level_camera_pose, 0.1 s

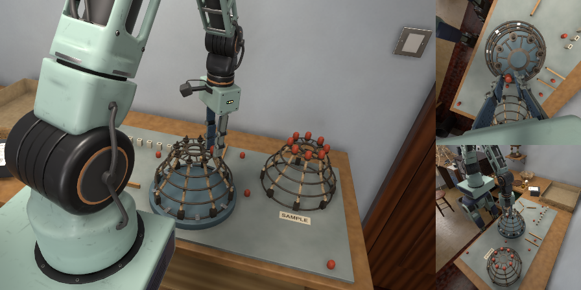R 27 472 671, 0 100 -1, -52 0 85, 29. Base. Camera 686, 5 57 82, 100 -8 0
R507618418500600499448500585029 B500500500

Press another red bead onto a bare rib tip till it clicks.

R507616418
